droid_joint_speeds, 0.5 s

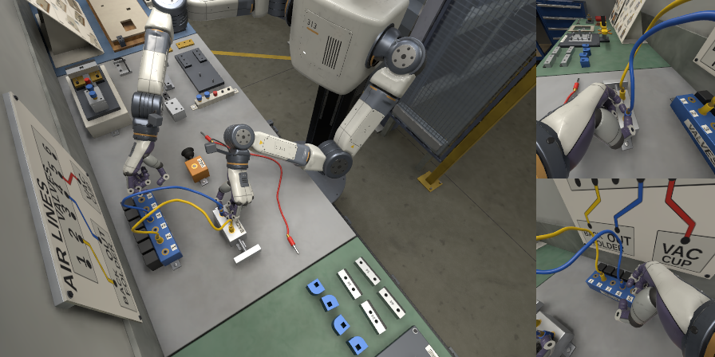R joints 95 32 -111 73 -94 22 -109, 743 -85 113, 9 64 -76, 99 -14 0, 14, tips 18 26 107, 17 68 107, 6 43 74, -10 40 66, -21 39 59. L joints 38 -1 -40 89 -28 -102 117, 655 77 54, 62 -13 -77, -22 -98 -2, 2, tips 20 -34 107, 18 -57 109, 7 -45 63, -10 -43 56, -22 -41 51. Torso joints 670. Base. Camera 854 380 842, -41 -31 -86, -65 76 4

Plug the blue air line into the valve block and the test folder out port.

[0.00, 0.00, 0.00, 0.00, 0.00, 0.00, 0.00, 0.85, 0.000, 0.000, 0.000, 0.000, 0.000, 0.000, 0.000, 0.000, 0.000, 0.000, 0.000, 0.000, 0.000, 0.000, 0.000, -0.01, -0.01, 0.00, -0.01, 0.00, 0.00, 0.00, 1.00, -0.003, 0.044, 0.031, -0.010, -0.043, 0.034, 0.000, 0.000, 0.000, 0.000, 0.000, 0.000, 0.000, 0.000, 0.000, 0.001, 0.000, 0.000, 0.000]
